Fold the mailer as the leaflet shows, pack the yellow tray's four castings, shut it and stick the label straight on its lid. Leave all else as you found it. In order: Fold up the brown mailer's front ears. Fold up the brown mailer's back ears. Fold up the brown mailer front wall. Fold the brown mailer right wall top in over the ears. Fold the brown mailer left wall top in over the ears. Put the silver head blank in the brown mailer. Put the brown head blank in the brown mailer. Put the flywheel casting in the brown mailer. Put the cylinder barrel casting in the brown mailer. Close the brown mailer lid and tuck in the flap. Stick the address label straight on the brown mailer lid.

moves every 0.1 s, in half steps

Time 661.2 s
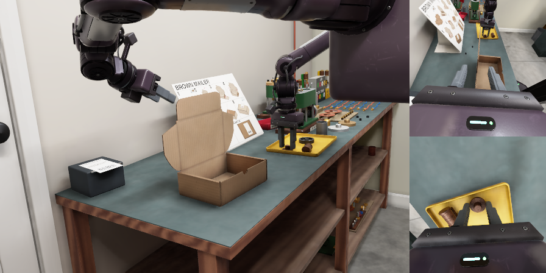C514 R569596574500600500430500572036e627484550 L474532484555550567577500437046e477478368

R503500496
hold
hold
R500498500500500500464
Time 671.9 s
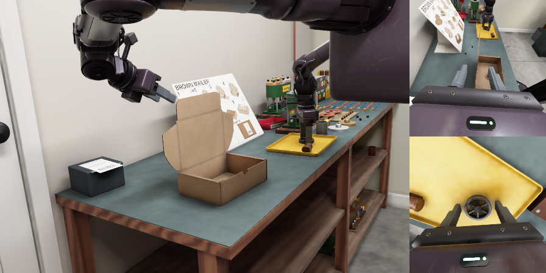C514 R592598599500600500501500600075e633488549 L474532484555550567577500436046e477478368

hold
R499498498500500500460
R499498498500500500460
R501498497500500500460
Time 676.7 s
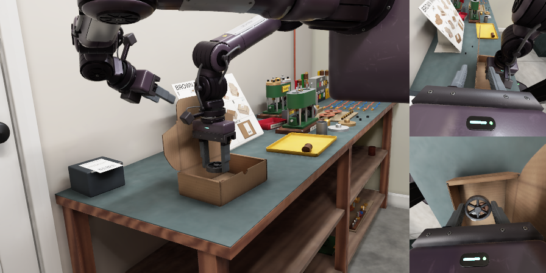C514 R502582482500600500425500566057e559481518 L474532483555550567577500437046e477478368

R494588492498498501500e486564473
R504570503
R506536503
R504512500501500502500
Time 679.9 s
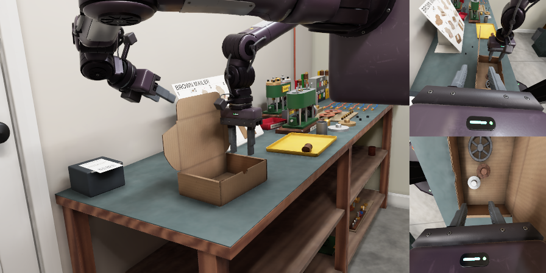C514 R524577505499600500419500559046e583476540 L474532483555550567577500436046e478479368

R570500581500494500500e576484537
R570498581500494500500
R571500583502492499500
R571500583502494499500
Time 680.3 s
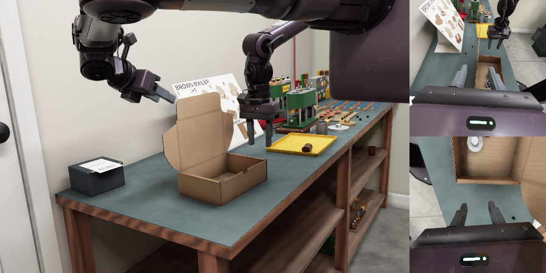C514 R540577524499600500416500554046e602474547 L474532483555550567577500437046e477478368

R575500578500496500500
R578500574500496500500e584496510
R581502573500496500500e583498504
R579504569500496500500e581514500
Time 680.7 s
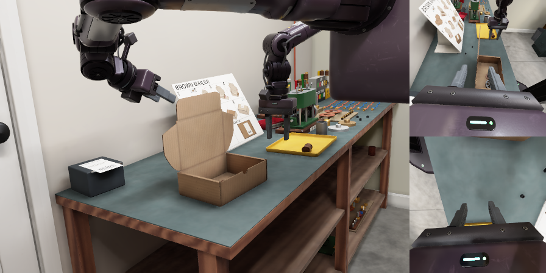C514 R557577541499600500414500551046e623474550 L474532483555550567577500436046e477478368

R579504569500496500500e581524496
R583504572502496499500
R580502571502496499500
R577506568500496500500
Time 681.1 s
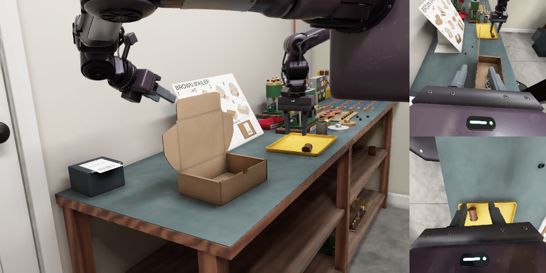C514 R575578556500600500413500549046e642478547 L474532483555550567577500436046e477478369

R564526557
R549544542502498499500e516524496
R527532522e500520500
R507510505
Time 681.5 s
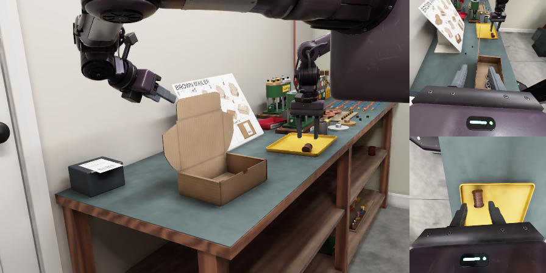C514 R586585566500600500412500547046e648482545 L474532484555550567577500437046e477478369

R499498498
hold
hold
hold
R501498497
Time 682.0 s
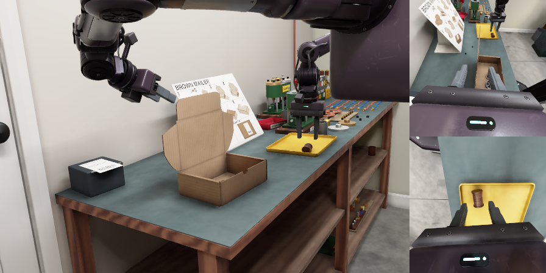C514 R585585566500600500412500547046e648482545 L474532483555550567577500437046e477478369

R499498494
hold
hold
hold
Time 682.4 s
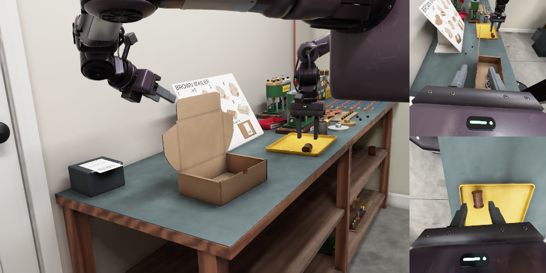C514 R585585566500600500412500547046e648482545 L474532483555550567577500436046e477478369

R496534493500496500500
R493564488500492500500
R495554491
R498530496e484516504
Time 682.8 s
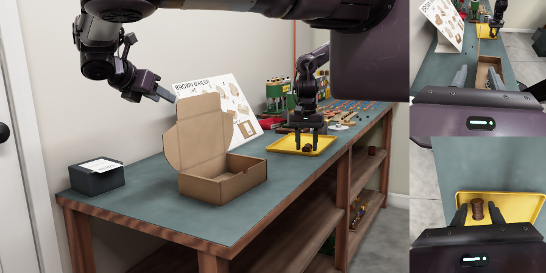C514 R584596564500600500410500544046e644484547 L474532484555550567577500437046e477478369

R501512497500500500500e494512501
hold
hold
hold
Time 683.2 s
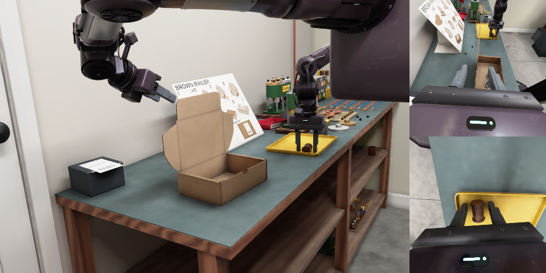C514 R584597564500600500410500544046e644486547 L474532483555550567577500437046e477478368

R500498500500500500460
R502498499500500500460
R501498497500500500460
hold
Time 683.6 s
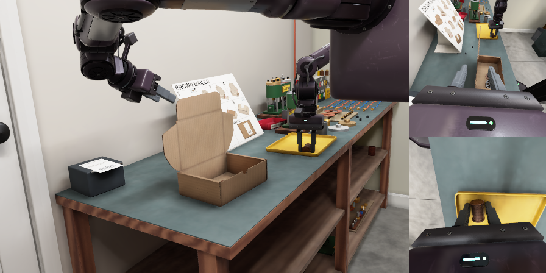C514 R584597564500600499410500544026e644486547 L474532484555550567577500436046e477478369

R501498497500500500467
R502498499
hold
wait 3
R501454497
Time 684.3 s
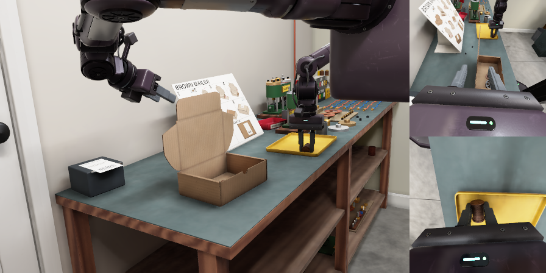C514 R584596564501600499410501544025e643486547 L474532484555550567577500437046e477478369

R497412495
R476412476501502502500
R453434454500506500500
R435460441499508498500
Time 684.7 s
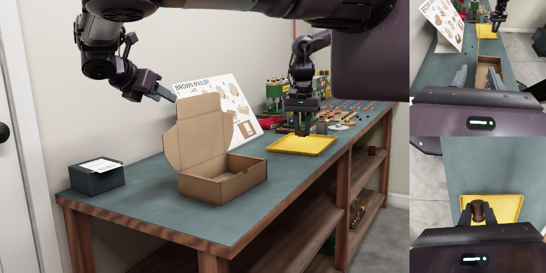C514 R577579558500600500412500547025e646483546 L475532483555550567577500437046e477478369

R424482434500508500500e429490519 Le499502507
R422492430500508500500e416490517
R424490429500508500500
R426490428501508502500
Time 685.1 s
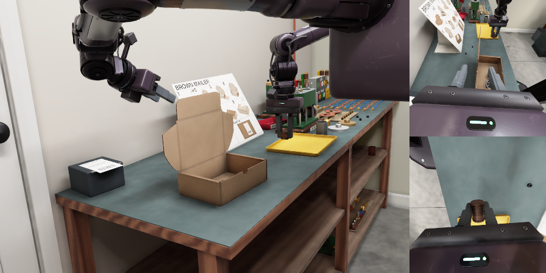C514 R560578543500600500415500552025e630481550 L474532484555550567577500436046e477478369

R426492428501508502500
R424492429500508500500
R424492429500508500500e402500490
R424494429500508500500e401496484
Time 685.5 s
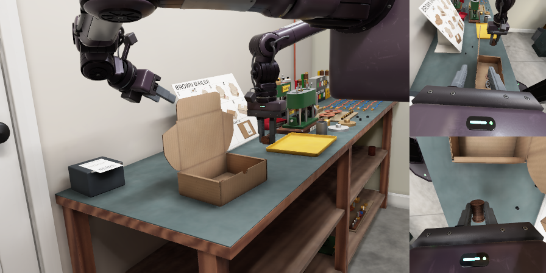C514 R542577527500600500418500558025e610482550 L474532483555550567577500437046e477478368

R424494429500508500500
R426496428498510501500e405498471 Le499500507
R430502431499510503500e407490461
R438520442501506502500
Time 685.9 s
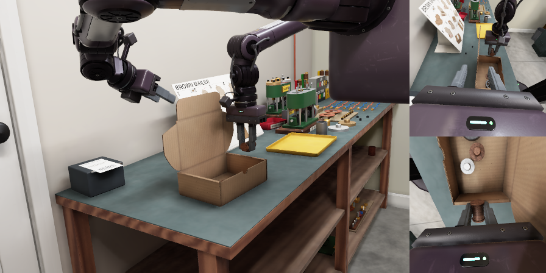C514 R525578512500600500422500563025e589480543 L474532483555550567577500436046e478478368

R451544454501504502500
R475574475500504500500
R496588493
R505566502
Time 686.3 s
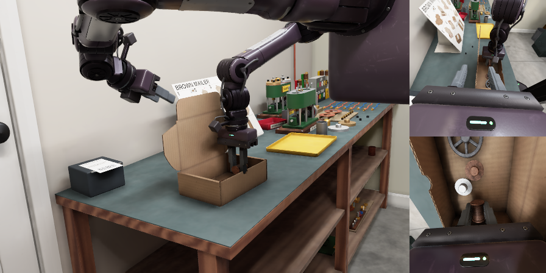C514 R520594507501600499424501565025e579489537 L474532483555550567577500437046e478478368

R506534503
R503512501
hold
hold
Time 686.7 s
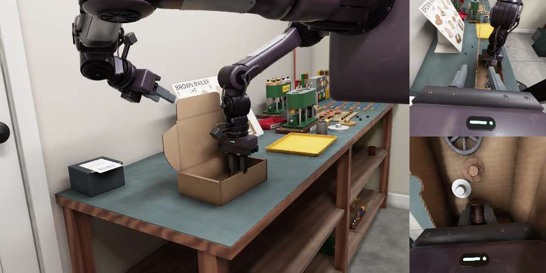C514 R520597507500600500424500565025e578492537 L474532483555550567577500436046e478478368

hold
R503498501500500500518
hold
R504498500
hold
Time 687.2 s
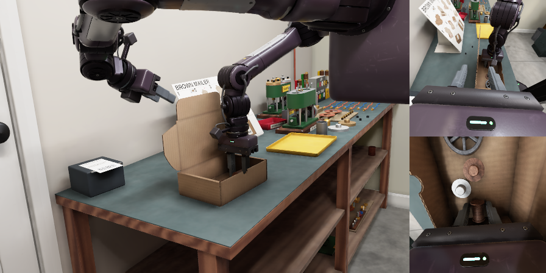C514 R520597507500600500424500565042e578492537 L474532483555550567577500436046e478478368

hold
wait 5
R505500502
hold
hold
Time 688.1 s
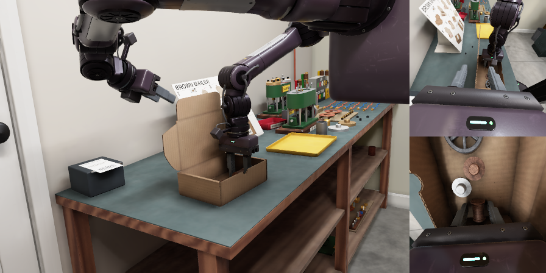C514 R521597507500600500424500565043e579492537 L474532483555550567577500436046e478478368

hold
R510452493
R520408487
R528404497498506501500
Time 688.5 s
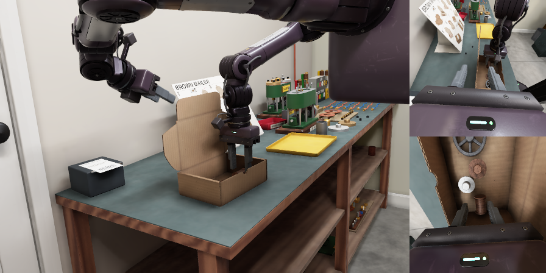C514 R522587506500600500424500565043e581488539 L474532483555550567577500436046e478478368

R535420511498512501500e536454522 Le497502508
R539448531496524500500e542454521
R543474547493534499500
R545486555492536497500
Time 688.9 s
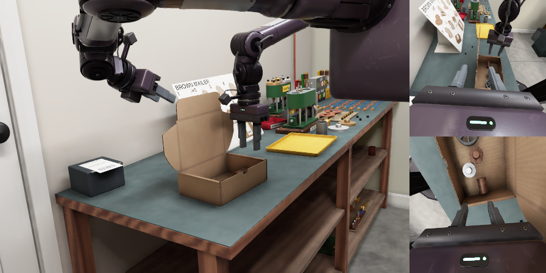C514 R530575512499600497436502577043e593479545 L474532483555550567577500437046e477478368

R546486557493536499500
R545486555493536499500
R545486555493536499500
R538488555495536498500
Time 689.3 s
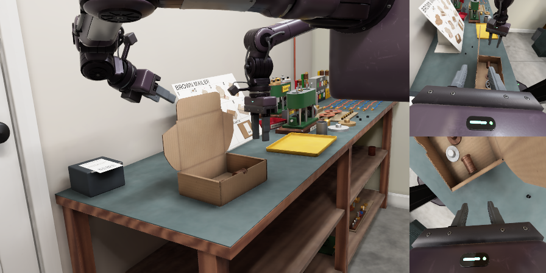C514 R540572525498600491460508591043e609480549 L474532483555550567577500436046e477478368

R526490554495536498500
R510492545493538499500
R497494533493538499500
R486496530495536498500e494498501
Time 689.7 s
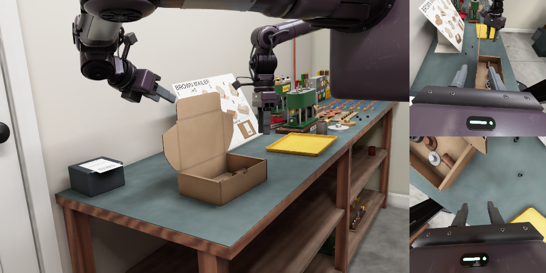C514 R542571535496599487488513598043e616481550 L474532483555550567577500437046e477478369

R479498529493536499500
R475498529494536501500
R474498527494536501500
R476498528495536498500
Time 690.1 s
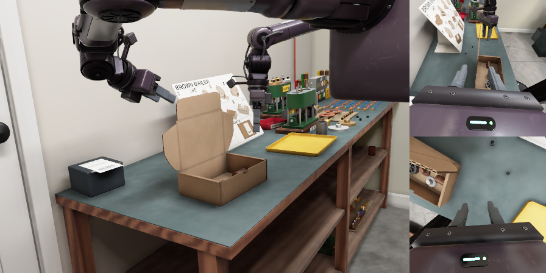C514 R537571542492598483516518597043e614481550 L474532483555550567577500437046e477478368

R476498528495536498500 L505500502
R475498529494536501500 L517514520499502498500
R475498529494538501500 L534528539496504497500
R476498528493538499500 L540534547
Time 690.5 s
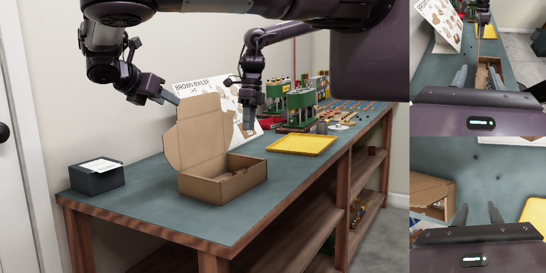C514 R531570548487597481543523587043e611483550 L478535488557550565576499435046e476479373

R477498521493534499500 L541534548
R469498501496528500500 L542534546
R464498483498522501500 L538530539
R475496484e474498498 L525516521
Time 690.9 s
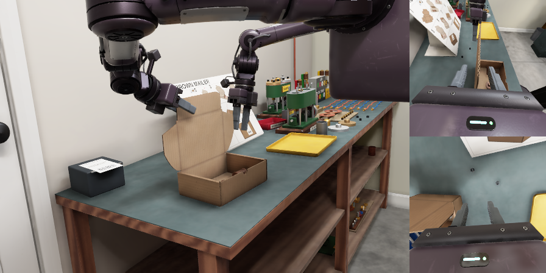C514 R524570550483597480562526574043e607485549 L487543498557550565576498435046e475484381

R494498492500502500500 L509504504
hold
R504498498
hold
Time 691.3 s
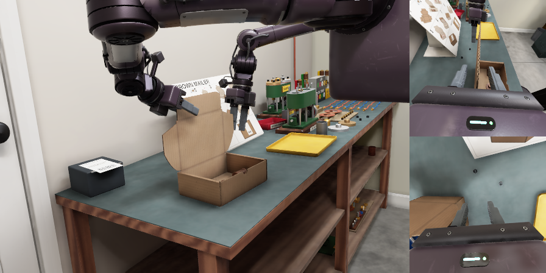C514 R523570549483597480562526574043e606484549 L488544499557550565576498435046e475485381

hold
L499500498
L498500496
hold
